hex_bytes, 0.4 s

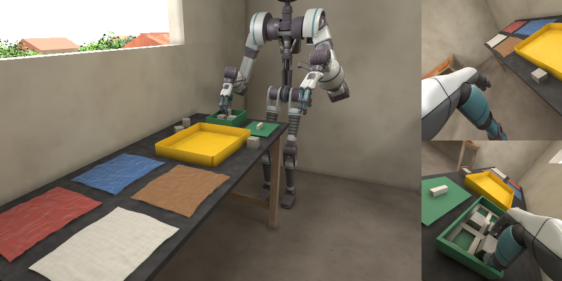R 95 481 1915, -1 100 1, -45 0 -89, 45, tips 22 26 153, 30 92 154, 5 91 155. L 453 351 1390, 0 100 0, 53 0 85, 119, tips 21 13 152, 30 -130 154, 6 -130 154. Base. Camera 565, -1 35 94, 100 3 0

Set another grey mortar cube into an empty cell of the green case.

8008038448037E87DEBDE800800800800800800800800800800800800800800800000800800800800800800800800800800800800
